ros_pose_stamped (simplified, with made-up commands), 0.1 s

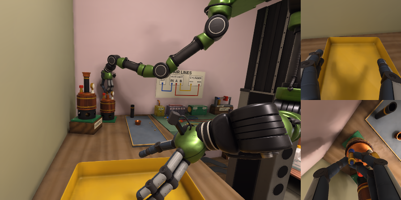R 677 -580 213, 0 0 -100, -74 67 0, 3, tips 0 -12 144, 12 14 146, -12 0 144. L 565 267 149, 81 -12 -58, -16 -99 -3, 126, tips 0 75 145, 12 -74 147, -12 -74 147. Base. Camera 640 551 361, -25 -95 -18, -97 25 6
right_pose: {position: {x: 0.6771, y: -0.5801, z: 0.2133}, orientation: {x: 0.405, y: -0.914, z: 0.002, w: 0.001}}
right_gripper: {position: 0.0026}
right_thumb: {thumb_x: 0.0000, thumb_y: -0.0125, thumb_z: 0.1436}
right_index: {index_x: 0.0115, index_y: 0.0141, index_z: 0.1457}
right_middle: {middle_x: -0.0115, middle_y: 0.0004, middle_z: 0.1440}
left_pose: {position: {x: 0.5649, y: 0.2673, z: 0.1495}, orientation: {x: 0.884, y: -0.078, z: 0.460, w: 0.025}}
left_gripper: {position: 0.1261}
left_thumb: {thumb_x: 0.0000, thumb_y: 0.0752, thumb_z: 0.1454}
left_index: {index_x: 0.0115, index_y: -0.0741, index_z: 0.1465}
left_middle: {middle_x: -0.0115, middle_y: -0.0741, middle_z: 0.1465}
base: {forward: 0.0000, left: 0.0000, turn_left: 0.000}

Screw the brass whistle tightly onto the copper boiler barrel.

right_pose: {position: {x: 0.6776, y: -0.5823, z: 0.2131}, orientation: {x: 0.203, y: -0.979, z: 0.001, w: 0.001}}
right_gripper: {position: 0.0000}
right_thumb: {thumb_x: 0.0000, thumb_y: -0.0054, thumb_z: 0.1403}
right_index: {index_x: 0.0115, index_y: 0.0051, index_z: 0.1427}
right_middle: {middle_x: -0.0115, middle_y: -0.0020, middle_z: 0.1426}
left_pose: {position: {x: 0.5649, y: 0.2672, z: 0.1495}, orientation: {x: 0.884, y: -0.078, z: 0.460, w: 0.025}}
base: {forward: 0.0001, left: -0.0001, turn_left: 0.000}
